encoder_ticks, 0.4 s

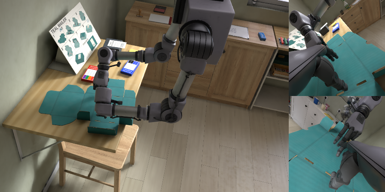R joints 10 2 74 -138 85 84, 424 -77 1012, 2 5 -100, -1 100 5, 32, tips 15 14 111, 24 78 112, 5 44 74, -11 40 66, -27 37 59. L joints 2 -2 87 -143 85 90, 388 52 1026, 4 -3 -100, -5 100 -4, 83, tips 15 3 125, 25 -95 126, 5 -95 126, -11 -40 66, -27 -37 59. Torso joints 739. Base. Camera 232 1193 2133, -2 -76 -66, -99 -6 10
2158,2071,2889,479,3012,3003,32,15,14,111,24,78,112,5,44,74,-11,40,66,-27,37,59,2068,2029,3033,425,3013,3069,83,15,3,125,25,-95,126,5,-95,126,-11,-40,66,-27,-37,59,739,0,0,2048

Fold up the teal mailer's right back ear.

2243,2133,2719,579,2991,2946,12,16,27,107,23,66,107,5,44,73,-11,40,66,-27,38,58,2067,1986,2977,366,2956,3024,71,15,-3,125,25,-92,126,5,-91,125,-11,-40,65,-27,-37,59,739,0,0,2048
